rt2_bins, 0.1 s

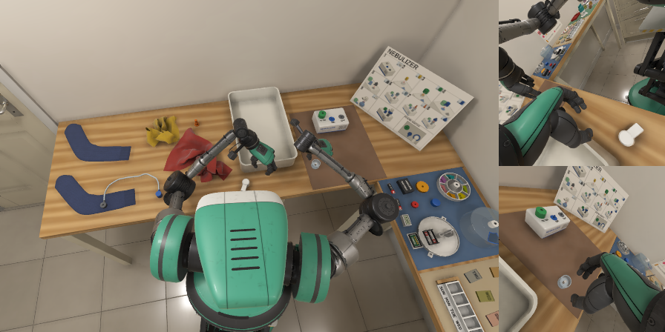R 526 -243 992, 1 1 -100, 53 -85 0, 39, tips 15 20 124, 24 73 125, 7 74 125, -10 40 66, -22 39 60. L 438 -27 982, 0 1 -100, 32 95 1, 40, tips 15 -19 124, 24 -74 125, 6 -74 126, -10 -40 66, -22 -39 60. Base. Camera -102 -35 1997, 47 5 -88, 13 -99 1

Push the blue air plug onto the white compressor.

0 128 128 128 128 128 128 152 128 128 128 128 128 128 128 128 128 128 128 128 128 128 128 128 128 128 128 128 128 151 128 128 128 128 128 128 128 128 128 128 128 128 128 128 128 121 148 128
